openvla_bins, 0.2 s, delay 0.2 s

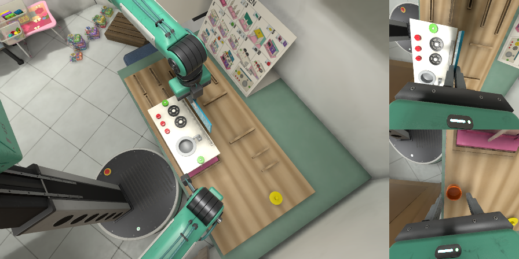R 36 260 697, 5 35 94, 69 -69 22, 59. L -8 -102 671, 4 33 94, 86 -50 13, 4. Base. Camera 1620, -6 -35 -93

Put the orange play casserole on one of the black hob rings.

128 128 128 128 128 128 136 129 132 128 128 128 128 0 128 128 128
